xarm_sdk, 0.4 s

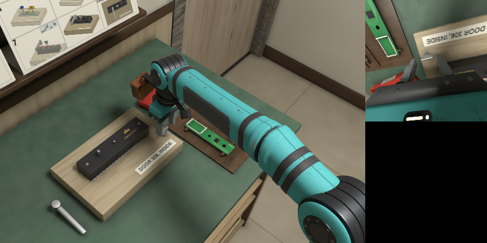R 764 -141 90, 0 0 -100, -7 100 0, 50. Base. Camera 250 427 992, 41 -52 -75, -72 -69 8
arm.set_servo_cartesian([764.2, -140.8, 89.6, 179.9, 0.3, -175.9])
arm.set_gripper_position(386)
base.move(0.0, 0.0, 0.0)

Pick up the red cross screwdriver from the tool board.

arm.set_servo_cartesian([724.4, -201.2, 108.4, 179.7, 7.8, -176.3])
